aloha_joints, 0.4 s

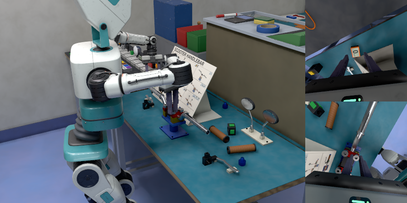R joints 98 13 -99 103 -84 82 -31, 383 3 144, 0 0 -100, -87 -50 0, 24. L joints 96 75 -118 52 -61 81 -122, 395 613 73, -2 -26 -97, 100 -5 -1, 62. Torso joints 339. Base. Camera 40 -1574 930, 14 90 -41, 98 -17 -5
[1.672, 1.309, -2.061, 0.904, -1.072, 1.419, -2.122, 0.48, 1.717, 0.230, -1.724, 1.790, -1.459, 1.427, -0.549, 0.19, 0.339, 0.000, 0.000, 0.000]

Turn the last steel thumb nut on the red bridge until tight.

[1.674, 1.310, -2.061, 0.906, -1.074, 1.420, -2.122, 0.48, 1.755, 0.228, -1.762, 1.796, -1.427, 1.391, 0.385, 0.00, 0.338, 0.000, 0.000, 0.000]
